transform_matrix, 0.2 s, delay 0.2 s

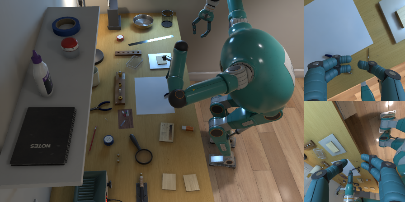R 318 -168 193, 26 35 -90, -96 17 -21, 31, tips 0 -25 146, 12 24 147, -12 24 147. L 436 114 71, 16 -7 -98, -29 -96 3, 12, tips 0 15 130, 12 -14 131, -12 -14 131. Base. Camera 327 1445 1294, 11 -67 -73, -98 -18 1
right matrix: -0.078 -0.963 0.257 0.318 -0.920 0.168 0.353 -0.168 -0.383 -0.209 -0.900 0.193; gripper: 0.031; thumb: 0.000 -0.025 0.146; index: 0.012 0.024 0.147; middle: -0.012 0.024 0.147
left matrix: 0.944 -0.288 0.161 0.436 -0.279 -0.957 -0.074 0.114 0.175 0.025 -0.984 0.071; gripper: 0.012; thumb: 0.000 0.015 0.130; index: 0.012 -0.014 0.131; middle: -0.012 -0.014 0.131
base: 0.000 0.000 0.000

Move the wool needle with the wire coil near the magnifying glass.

right matrix: -0.353 -0.901 0.253 0.318 -0.835 0.425 0.350 -0.169 -0.423 -0.088 -0.902 0.193; gripper: 0.032
left matrix: 0.976 -0.214 0.045 0.397 -0.214 -0.977 -0.020 0.083 0.048 0.010 -0.999 0.047
